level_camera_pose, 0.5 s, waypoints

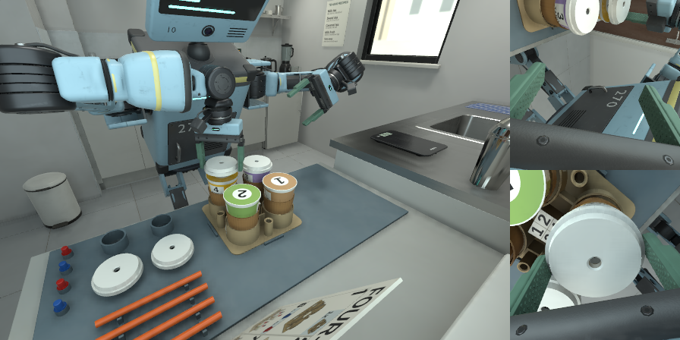R -88 279 541, 0 100 0, -99 0 13, 93. L 140 170 715, -77 54 -35, -54 -84 -10, 97. Base. Camera 446, 0 48 88, 100 -1 0
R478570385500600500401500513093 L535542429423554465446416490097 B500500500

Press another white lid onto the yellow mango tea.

R478575386500600500401500513082 L535542429423554465446417490097
